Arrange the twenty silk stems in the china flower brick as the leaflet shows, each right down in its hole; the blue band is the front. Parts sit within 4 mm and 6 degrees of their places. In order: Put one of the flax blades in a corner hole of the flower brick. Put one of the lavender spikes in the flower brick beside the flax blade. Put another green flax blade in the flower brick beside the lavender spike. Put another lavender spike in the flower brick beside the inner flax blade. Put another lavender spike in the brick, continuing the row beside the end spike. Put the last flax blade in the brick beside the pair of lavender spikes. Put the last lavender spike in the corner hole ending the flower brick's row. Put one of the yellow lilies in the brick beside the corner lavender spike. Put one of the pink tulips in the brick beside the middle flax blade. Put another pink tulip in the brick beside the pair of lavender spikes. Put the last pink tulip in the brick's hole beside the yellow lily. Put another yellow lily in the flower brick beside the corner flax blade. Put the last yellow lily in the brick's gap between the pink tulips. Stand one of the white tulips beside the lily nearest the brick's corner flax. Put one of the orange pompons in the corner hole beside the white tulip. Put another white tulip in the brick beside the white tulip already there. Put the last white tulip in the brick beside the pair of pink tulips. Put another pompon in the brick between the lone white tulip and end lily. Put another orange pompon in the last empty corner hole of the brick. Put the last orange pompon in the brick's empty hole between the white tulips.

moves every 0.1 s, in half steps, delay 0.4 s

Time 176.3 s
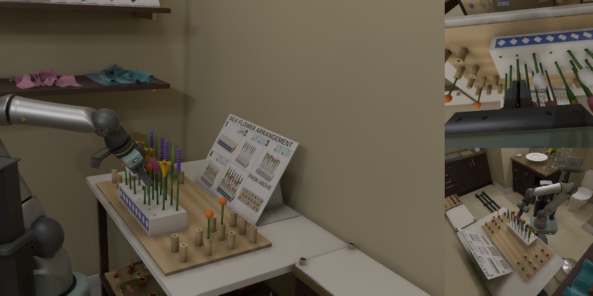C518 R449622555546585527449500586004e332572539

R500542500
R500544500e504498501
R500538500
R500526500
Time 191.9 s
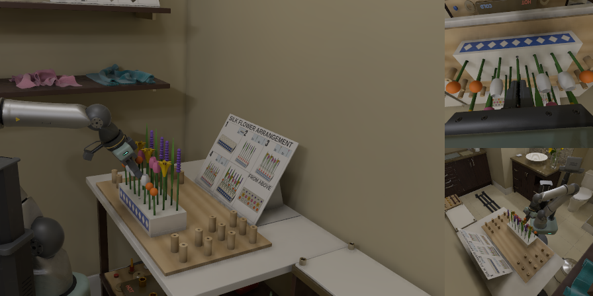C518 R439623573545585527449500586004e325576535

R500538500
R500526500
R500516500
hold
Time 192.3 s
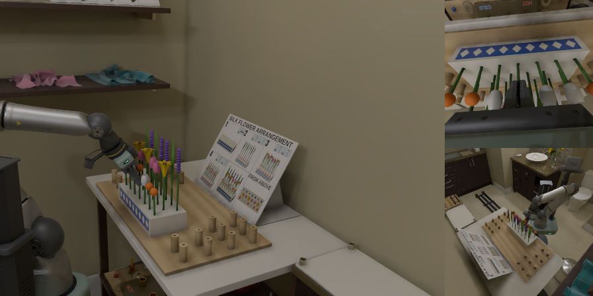C518 R439631573545585527449500586004e325576535

hold
hold
R500500500500500500513
hold
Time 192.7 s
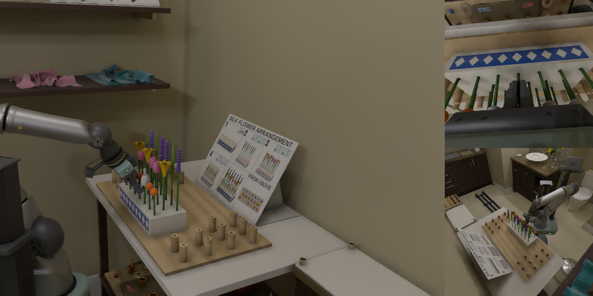C518 R439637573545585527449500586005e325576535

hold
hold
R494496498
R488486493
R477474487
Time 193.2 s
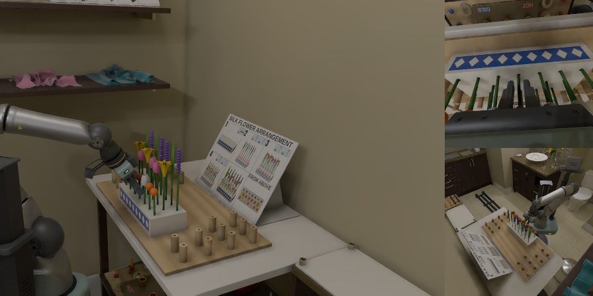C518 R439637573545585527449500586018e326576535

R468464483
R463450479500500500540e458532498
R467434480500500500540e465528501
R469426481500500500540e474520500
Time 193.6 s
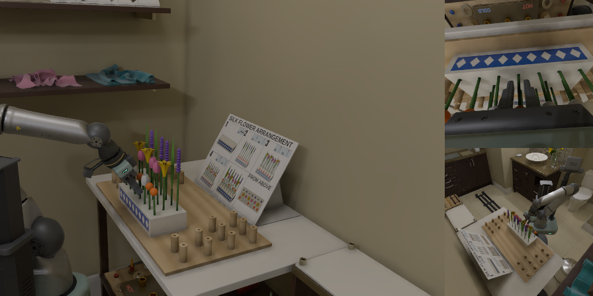C518 R438636573545585527449500586018e324577535

R471426482500500500513e484514498
R475434486e489512506
R480450490e494508515
R488470493
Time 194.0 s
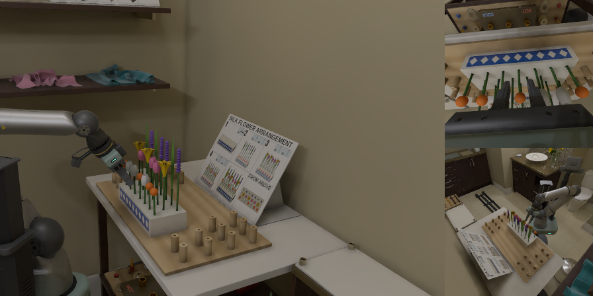C518 R430625569546585527449500586047e316583534

R495488496
R500498500
hold
hold
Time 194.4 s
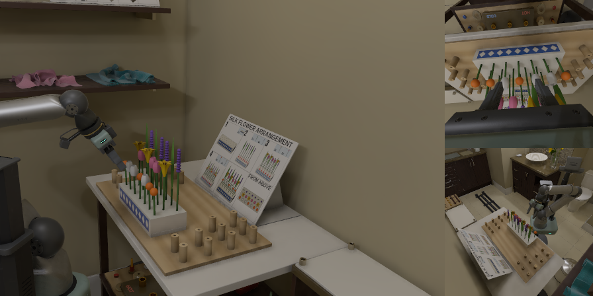C518 R425610565546585527449500586060e312586535

hold
hold
hold
hold
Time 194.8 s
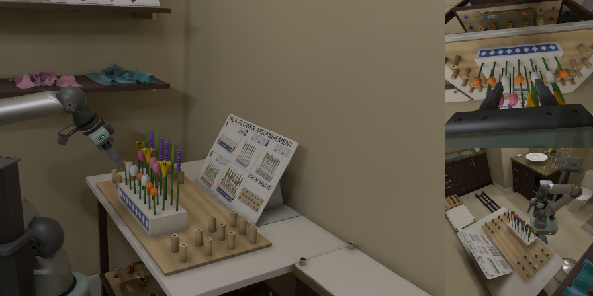C518 R424609565546585527449500586060e312586535

hold
hold
hold
hold
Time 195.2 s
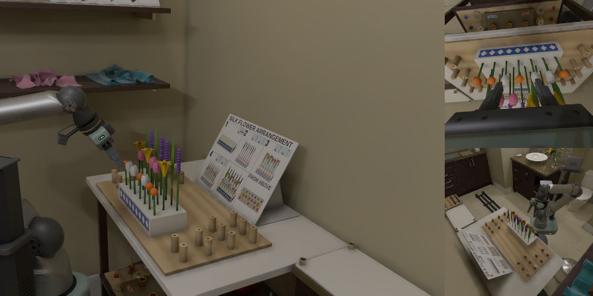C518 R424609565546585527449500586060e312586535

hold
hold
hold
hold
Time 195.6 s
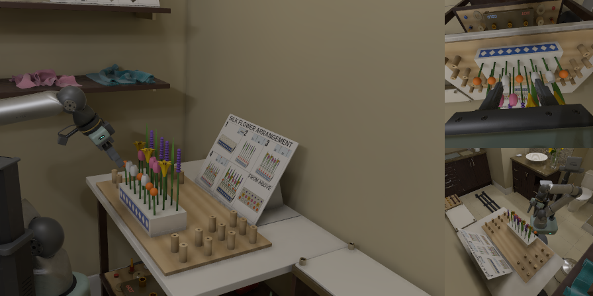C518 R424609565546585527449500586060e312586535

done
